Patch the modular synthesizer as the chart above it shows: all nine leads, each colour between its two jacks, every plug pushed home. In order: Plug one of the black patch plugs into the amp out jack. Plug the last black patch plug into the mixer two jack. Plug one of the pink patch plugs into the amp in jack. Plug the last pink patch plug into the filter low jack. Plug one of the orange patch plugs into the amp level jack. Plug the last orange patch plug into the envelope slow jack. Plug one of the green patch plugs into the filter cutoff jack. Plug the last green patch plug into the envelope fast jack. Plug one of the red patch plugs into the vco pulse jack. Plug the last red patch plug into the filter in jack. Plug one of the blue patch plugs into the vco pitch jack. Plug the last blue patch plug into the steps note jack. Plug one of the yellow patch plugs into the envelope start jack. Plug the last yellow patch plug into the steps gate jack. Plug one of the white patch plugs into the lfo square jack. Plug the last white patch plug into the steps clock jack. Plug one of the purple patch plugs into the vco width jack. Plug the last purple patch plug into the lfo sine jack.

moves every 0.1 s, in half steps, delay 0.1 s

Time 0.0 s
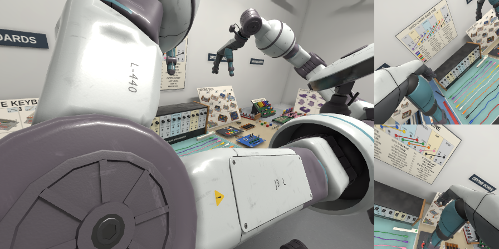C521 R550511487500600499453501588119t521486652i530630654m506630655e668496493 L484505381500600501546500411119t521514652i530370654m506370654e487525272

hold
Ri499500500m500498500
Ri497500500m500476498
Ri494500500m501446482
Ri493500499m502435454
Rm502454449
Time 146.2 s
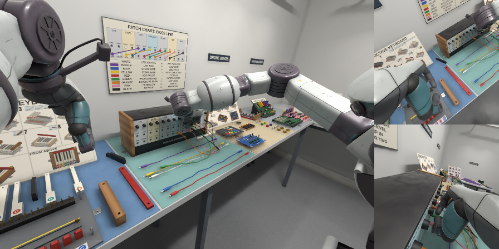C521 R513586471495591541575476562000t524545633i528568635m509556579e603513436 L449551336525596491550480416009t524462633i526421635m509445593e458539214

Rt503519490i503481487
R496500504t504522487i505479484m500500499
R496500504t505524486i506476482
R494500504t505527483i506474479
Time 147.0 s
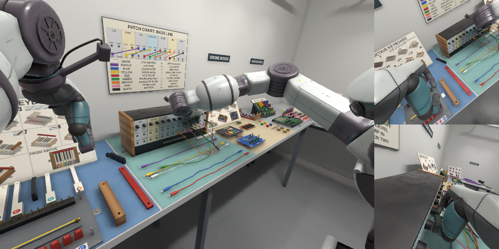C521 R512586471495591540575477562000t524546633i527568636m509556578e602512436 L449551337525596491550480416009t524462633i526421635m509445593e458539214

R494498506
R493498508
R491498511
R491500513
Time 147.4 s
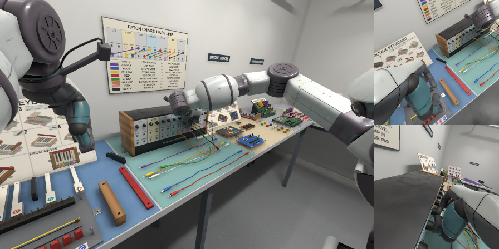C521 R511586472495591540575477562000t523546633i527568636m509556578e602513436 L449551336525596492550480416009t524462633i526421635m509445593e458539214

R489500515
R489500517
R489500515
R489500517t506526483i506474480
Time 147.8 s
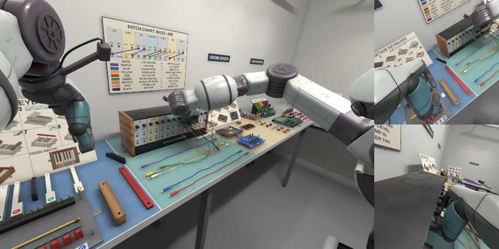C521 R510586473495591540575476562000t522546633i527569636m509556578e601513435 L449551336525596492550480416009t524462633i526421635m509445593e458539214

hold
hold
R491500515
hold
Rt506520488i505479485
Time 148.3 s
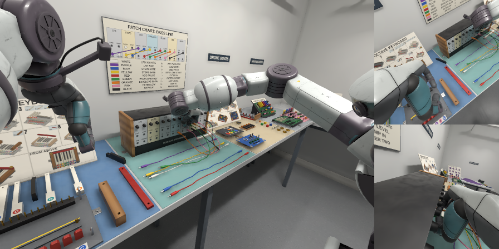C521 R510586473495591541576477561000t520547632i527569636m509556578e600514435 L449550336525596492550480416009t524462633i526421635m509445593e458539214

R493500510t502507497i501492496
R494500506t500499500i500501500
R498500504
R500500500t501499500i500501500
Rt500498500i500501500
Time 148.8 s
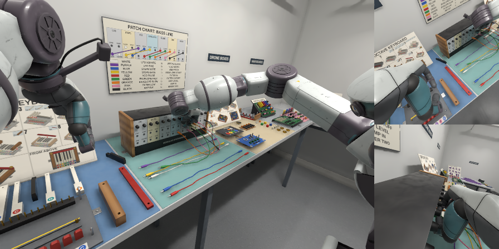C521 R510586473494591541576477561000t520546632i527570636m509556578e601514436 L449551336525596491550480416009t524462633i526421635m509445593e458539214

R502496498t500496500i500503500
R501478490t501493500i499508499m500499504e502482494
R507458480t503493501i499510499m500498508e509468491
R525446454498500502500t503496501i499509499m500498509e532462498
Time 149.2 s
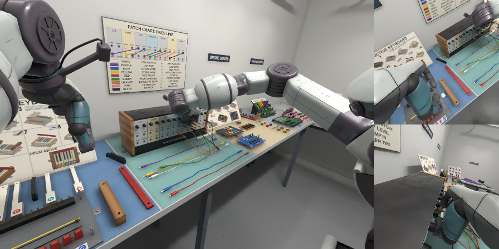C521 R510583472495591541575477561004t521540632i526576636m509555581e601512435 L449551337525596491550480416009t524462633i526421635m509445593e458539214

R550448429494498504500i500504499m500500508e557462507
R565456408492490506500t501500500i500498500m500501506e573460510
R562468400491480509500e583466513
R533484414490464507500m500500502e575480513
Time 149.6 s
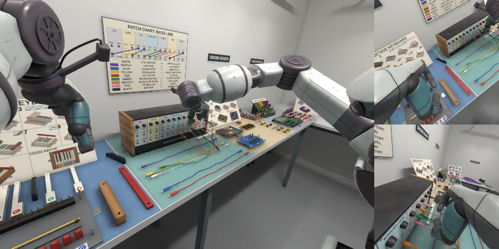C521 R520573456489592538573482566009t523538633i526580635m509554591e611504436 L449551337525596492550480416009t524462633i526421635m509445593e458539214

R502500434490452505500e561492512
R479514451490446503500i500499500e549504513
R469516460490444505500m500500501e545508513
R468516462490444505500e547524521
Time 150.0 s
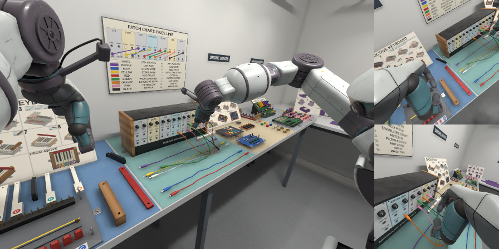C521 R519574443475593526548488587008t524538633i526579635m509554592e624502438 L449551336525596492550480416009t524462633i526421635m509445593e458539214

R468514462490444503500e544548529
R468514462490442503500e544554529
R466516464492442502500e544544523
R466516464492444502500e537530516
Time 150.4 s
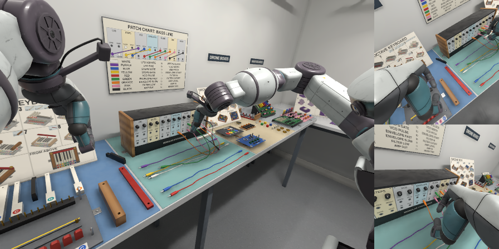C521 R512577434467594508510495599007t524538633i526578635m509554593e632509443 L449551337525596492550480416009t524462633i526421635m509445593e458539214

R466516462490444501500e531532514
R466514462490442501500e529528512
R466520462490444501500e519530511
R459534456492448500500e503534512
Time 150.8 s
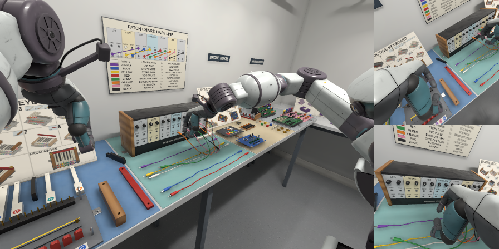C521 R506580426468594492475500597007t524538633i526578635m509554593e638514446 L449551336525596492550480416009t524462633i526421635m509445593e458539214

R455554447492454498500e477538509
R453570447494466500500e460538506
R457576451496480500500
R467572458
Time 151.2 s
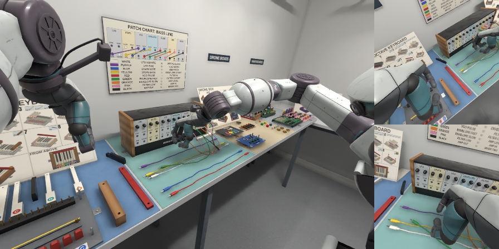C521 R496591414474594477445505583007t524538633i526578635m509554593e634521447 L449551337525596491550480416009t524462633i526421635m509445593e458539214

R476556467
R487532483
R496512494
hold
